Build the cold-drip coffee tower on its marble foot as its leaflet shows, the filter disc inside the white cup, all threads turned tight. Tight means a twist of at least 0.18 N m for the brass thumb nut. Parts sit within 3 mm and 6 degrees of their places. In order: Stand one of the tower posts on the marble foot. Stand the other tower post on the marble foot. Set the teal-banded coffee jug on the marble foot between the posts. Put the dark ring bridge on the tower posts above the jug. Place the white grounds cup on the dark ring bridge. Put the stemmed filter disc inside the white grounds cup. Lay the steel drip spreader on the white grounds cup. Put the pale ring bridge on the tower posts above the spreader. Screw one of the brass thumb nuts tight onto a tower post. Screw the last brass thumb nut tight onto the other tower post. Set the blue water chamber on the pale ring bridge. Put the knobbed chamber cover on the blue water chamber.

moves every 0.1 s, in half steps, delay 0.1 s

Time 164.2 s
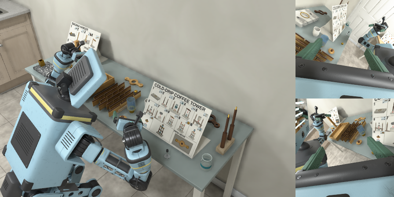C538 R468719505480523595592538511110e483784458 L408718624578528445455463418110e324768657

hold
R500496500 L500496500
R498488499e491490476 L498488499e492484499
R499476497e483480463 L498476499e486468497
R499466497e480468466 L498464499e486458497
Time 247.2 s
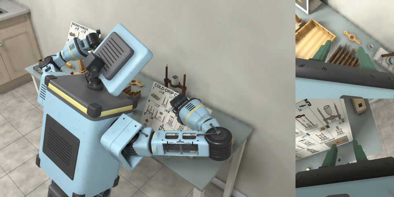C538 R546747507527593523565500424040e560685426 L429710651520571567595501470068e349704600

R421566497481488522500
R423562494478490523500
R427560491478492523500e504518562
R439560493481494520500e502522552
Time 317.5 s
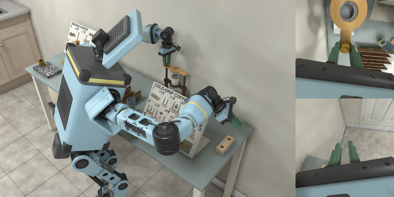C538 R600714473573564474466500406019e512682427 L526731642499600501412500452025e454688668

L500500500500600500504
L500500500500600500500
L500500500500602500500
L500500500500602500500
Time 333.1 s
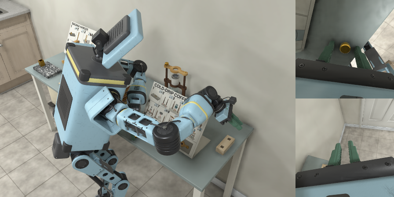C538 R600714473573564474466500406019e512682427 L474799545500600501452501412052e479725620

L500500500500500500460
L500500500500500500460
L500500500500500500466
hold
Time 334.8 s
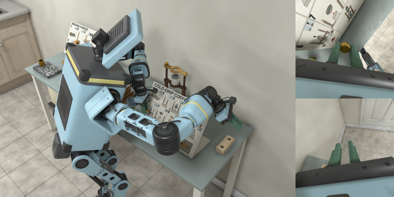C538 R600715473573564474466500406019e512682427 L493755559520598492461501408025e476696642

L556420543495492488500
L559420547497492490500
L561426551498492492500
L563436558498492494500
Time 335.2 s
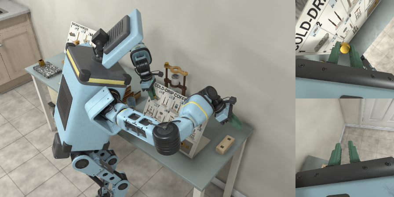C538 R600714473573564474466500406019e512682427 L506737568528595491467501406025e471688650

L567446564500492498500
L570458570502492504500e483476517
L570474574503492510500
L568488578503490514500
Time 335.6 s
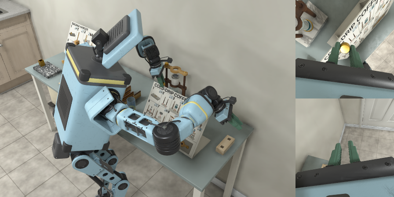C538 R600714473573564474466500406019e512682427 L521727583528596493472501404025e467684654

L568496578505490516500
L570498578505492518500
L570494574505490518500
L570492570505490516500
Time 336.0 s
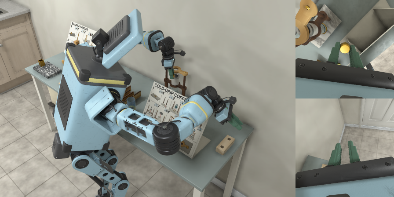C538 R600714473573564474466500406019e512682427 L536725600514599497479500402025e470684650

L567490564505490514500
L559488555503490512500
L550488545503492510500
L536492532504494508500
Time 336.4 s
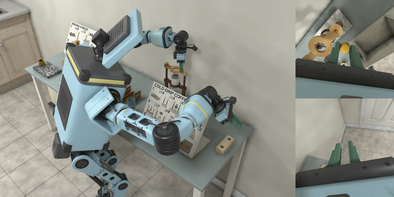C538 R600714473573564474466500406019e512682427 L549723613503600500486500401025e477681638

L523494519502496506500
L512496509
hold
hold
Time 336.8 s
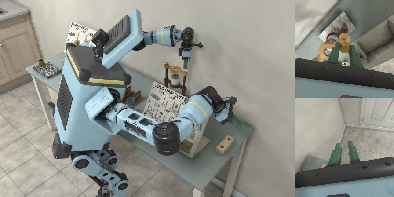C538 R600715473573564474466500406019e512682427 L554722617499600501489501401025e480681632

hold
L500518500
L500534500500498500500
L500532502
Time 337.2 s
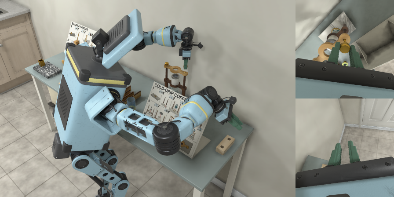C538 R600714473573564474466500406019e512682427 L554725617499600501489501401025e479683633

L500520502
hold
hold
L500500498
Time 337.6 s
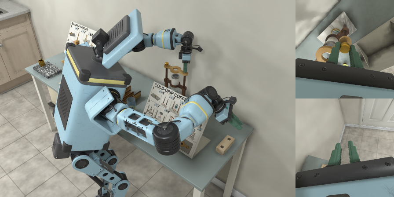C538 R600714473573564474466500406019e512682427 L554728617499600501489501401025e479684634

hold
hold
L500504500
L500508500
L500510500
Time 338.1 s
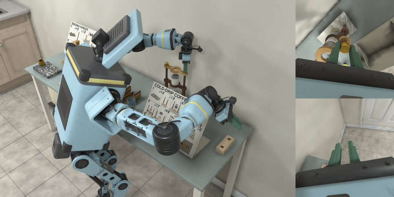C538 R600714473573564474466500406019e512682427 L554729617499600501489501401025e479684634

L500510500
hold
hold
L500500500
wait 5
L500500500500544500500
